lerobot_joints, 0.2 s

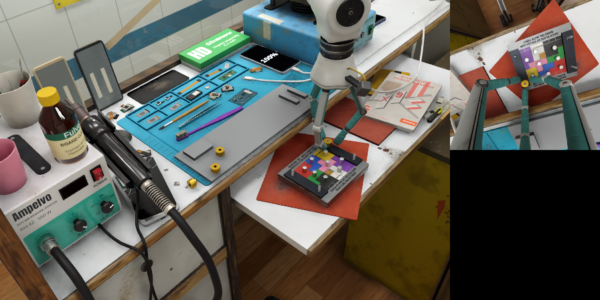R joints 126 40 -92 99 -81 94 -162, 611 -108 751, 0 0 -100, 75 66 0, 24, tips 0 -18 200, 16 10 199, -16 9 199. Torso joints 77. Base. Camera 235 498 1339, 57 -49 -65, -70 -71 -8
{"j1.pos": 126.0, "j2.pos": 40.3, "j3.pos": -92.2, "j4.pos": 99.0, "j5.pos": -80.9, "j6.pos": 93.8, "j7.pos": -162.2, "grip.pos": 14, "thumb_x.pos": 0.0, "thumb_y.pos": -18.3, "thumb_z.pos": 199.5, "index_x.pos": 15.6, "index_y.pos": 9.7, "index_z.pos": 199.0, "middle_x.pos": -15.7, "middle_y.pos": 9.3, "middle_z.pos": 199.3, "t1.pos": 76.8, "forward.pos": 0.0, "left.pos": 0.0, "turn_left.pos": 0.0}

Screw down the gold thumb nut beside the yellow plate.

{"j1.pos": 126.1, "j2.pos": 40.4, "j3.pos": -92.3, "j4.pos": 99.1, "j5.pos": -80.8, "j6.pos": 93.7, "j7.pos": -157.3, "grip.pos": 10, "thumb_x.pos": 0.0, "thumb_y.pos": -13.3, "thumb_z.pos": 199.5, "index_x.pos": 12.6, "index_y.pos": 7.7, "index_z.pos": 199.0, "middle_x.pos": -11.7, "middle_y.pos": 7.3, "middle_z.pos": 199.3, "t1.pos": 76.8, "forward.pos": 0.0, "left.pos": -0.1, "turn_left.pos": 0.0}
